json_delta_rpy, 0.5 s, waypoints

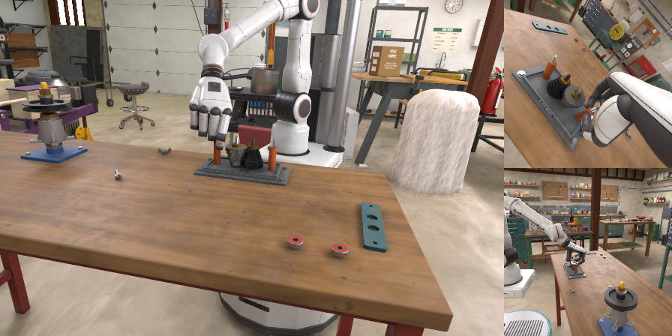R 530 -42 62, 7 -3 -100, 81 58 4, 5, tips 25 47 154, 26 83 157, 9 64 89, -14 61 79, -31 59 72. Base. Camera 1264 430 334, -84 -41 -35, -46 89 5

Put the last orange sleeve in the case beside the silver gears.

{"arm": {"position": {"x": 0.1, "y": 0.0, "z": -0.2}, "grip": 0.08, "thumb": {"thumb_x": -0.4, "thumb_y": -3.4, "thumb_z": 0.0}, "index": {"index_x": -1.0, "index_y": 5.0, "index_z": -0.2}, "middle": {"middle_x": 0.0, "middle_y": -0.5, "middle_z": 3.0}, "ring": {"ring_x": -0.1, "ring_y": -0.8, "ring_z": 2.3}, "little": {"little_x": 0.8, "little_y": -1.0, "little_z": 2.0}}, "base": {"forward": 0.1, "left": -0.1, "turn_left": 0.0}}
